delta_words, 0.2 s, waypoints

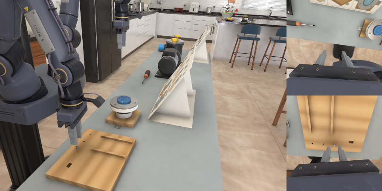R -196 420 541, 0 100 0, -12 0 -99, 24. L -98 224 1047, 0 100 0, -21 0 -98, 50. Base. Camera 486, 2 43 90, 100 -5 0

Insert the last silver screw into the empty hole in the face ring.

R left 1 down 15 away 1 L right 0 B500500500
